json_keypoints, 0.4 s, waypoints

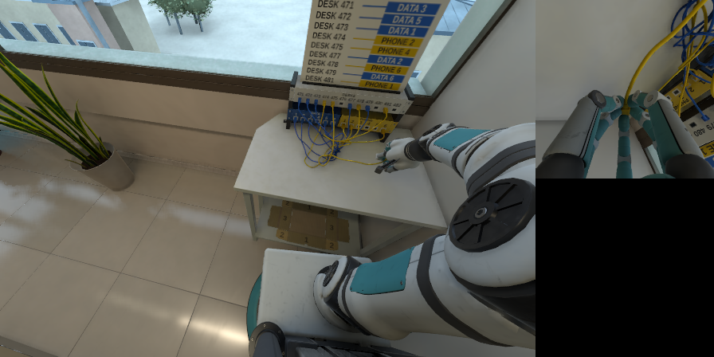R 504 -213 119, 56 -10 -82, 77 -30 56, 17, tips 0 -14 145, 15 -4 145, 8 12 147, -14 17 145, -11 -4 147. Base. Camera 13 193 616, 58 5 -81, 9 -100 0
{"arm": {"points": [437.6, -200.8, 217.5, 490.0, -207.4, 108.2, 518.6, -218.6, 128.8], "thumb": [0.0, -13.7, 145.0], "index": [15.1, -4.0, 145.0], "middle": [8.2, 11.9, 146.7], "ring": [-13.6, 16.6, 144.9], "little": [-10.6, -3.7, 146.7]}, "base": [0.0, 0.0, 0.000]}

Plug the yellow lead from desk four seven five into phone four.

{"arm": {"points": [491.5, -213.8, 209.1, 559.6, -235.4, 112.1, 576.2, -228.4, 124.6], "thumb": [0.0, -0.1, 137.2], "index": [-4.6, 1.7, 132.2], "middle": [-5.5, -8.0, 130.8], "ring": [-1.4, 1.7, 133.9], "little": [11.3, 3.3, 130.8]}, "base": [0.1, 0.0, 0.000]}
